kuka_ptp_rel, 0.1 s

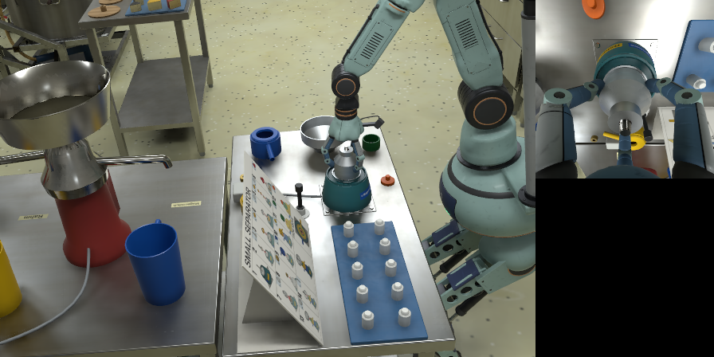R joints 6 6 132 1 32 -67, 314 -34 130, 0 0 -100, 50 86 -1, 64, tips 0 -40 146, 35 20 146, -35 20 146. Torso joints 183. Base. Camera 488 1333 1063, 3 -82 -58, -100 2 -9

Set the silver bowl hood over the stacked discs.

PTP_REL {A1 -0.01, A2 0.17, A3 -0.13, A4 0.00, A5 -0.03, A6 0.01}
GRIP(49.6)
SET_thumb({thumb_x 0.0, thumb_y -5.2, thumb_z 1.8})
SET_index({index_x 6.5, index_y 3.8, index_z 3.0})
SET_middle({middle_x -6.5, middle_y 3.9, middle_z 3.0})
